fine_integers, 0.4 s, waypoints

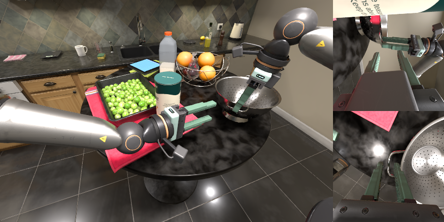R 375 -366 138, 14 10 -99, 57 -82 -1, 24. L 359 -240 161, 16 -98 -9, 6 -8 100, 40. Camera 120 -28 416, 72 -25 -65, -33 -94 0
37517,-36631,13797,-29353,-9164,-2501,2405,35875,-24020,16134,16496,1706,883,4009

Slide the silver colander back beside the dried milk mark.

37786,-36321,11786,-29363,-9079,-2457,2405,35853,-24047,16112,16472,1681,1000,4009
